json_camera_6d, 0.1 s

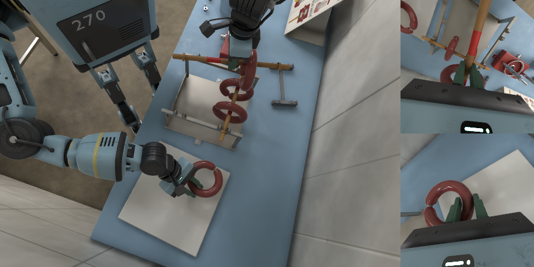R -15 186 746, 54 56 63, -63 76 -15, 28. L 90 -200 629, -5 31 95, 6 -95 32, 13. Base. Camera 851, 4 -32 -95
{"right": {"position": [-0.015, 0.186, 0.746], "rotation": [0.563, 0.316, -0.764, -0.629, 0.764, -0.147], "gripper": 0.028}, "left": {"position": [0.090, -0.200, 0.629], "rotation": [-0.997, -0.078, -0.028, 0.065, -0.946, 0.317], "gripper": 0.013}, "base": [0.000, 0.000, 0.000]}

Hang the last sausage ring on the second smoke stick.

{"right": {"position": [-0.014, 0.167, 0.733], "rotation": [0.534, 0.444, -0.720, -0.642, 0.766, -0.003], "gripper": 0.020}, "left": {"position": [0.090, -0.200, 0.628], "rotation": [-0.991, 0.106, -0.084, -0.127, -0.945, 0.301], "gripper": 0.000}, "base": [0.000, 0.000, 0.000]}
